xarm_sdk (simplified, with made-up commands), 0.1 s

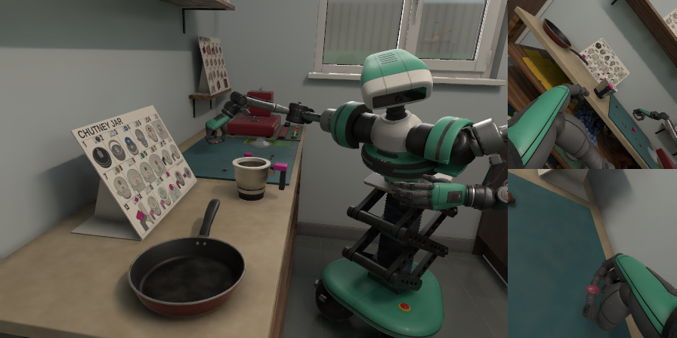R 562 -571 857, 0 -18 -98, 100 -4 0, 4, tips 17 32 107, 18 59 108, 7 44 67, -10 42 60, -21 41 54. L 378 228 904, -5 -100 -4, -100 5 2, 96, tips 15 22 118, 21 -115 119, 4 -116 120, -13 -116 117, -28 -112 96. Base. Camera 1300 718 1244, -56 -76 -32, -81 59 3
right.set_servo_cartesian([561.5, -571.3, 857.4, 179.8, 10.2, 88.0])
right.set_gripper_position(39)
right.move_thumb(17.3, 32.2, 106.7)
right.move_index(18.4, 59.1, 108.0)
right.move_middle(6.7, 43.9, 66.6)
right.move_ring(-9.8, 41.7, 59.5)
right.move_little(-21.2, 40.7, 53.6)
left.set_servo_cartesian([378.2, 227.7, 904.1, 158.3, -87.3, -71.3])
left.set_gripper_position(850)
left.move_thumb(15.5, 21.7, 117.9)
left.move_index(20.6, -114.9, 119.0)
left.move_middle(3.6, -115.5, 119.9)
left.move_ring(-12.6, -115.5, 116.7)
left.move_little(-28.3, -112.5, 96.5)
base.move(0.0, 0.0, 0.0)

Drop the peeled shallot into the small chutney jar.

right.set_servo_cartesian([577.7, -512.2, 869.9, 180.0, 8.8, 88.0])
right.set_gripper_position(0)
right.move_thumb(17.1, 35.0, 105.2)
right.move_index(19.1, 55.3, 106.2)
right.move_middle(6.7, 45.0, 64.6)
right.move_ring(-9.8, 42.7, 57.7)
right.move_little(-21.3, 40.7, 52.7)
left.set_servo_cartesian([378.3, 227.9, 903.9, 158.0, -87.3, -71.0])
left.move_thumb(15.4, 21.8, 117.8)
left.move_index(21.4, -114.3, 119.1)
left.move_middle(3.6, -115.4, 119.9)
left.move_ring(-12.6, -115.6, 116.7)
left.move_little(-28.4, -112.8, 96.2)
